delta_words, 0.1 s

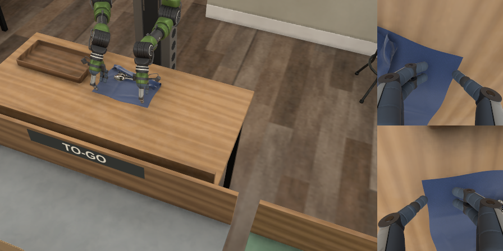R -384 1310 1490, 1 100 3, 37 -3 93, 44, tips 0 -31 146, 12 30 147, -12 30 147. L -164 1311 1410, 0 100 3, -9 3 -100, 43, tips 0 30 145, 12 -30 146, -12 -30 146. Base. Camera 1347, 3 73 68, 100 -4 0

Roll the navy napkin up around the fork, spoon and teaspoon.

R left 1 down 18 near 1 tipaway 0t500500500i500500500m500501500 L left 1 down 17 tipaway 0 open 1t500500500i500499500m500499500 B500500500
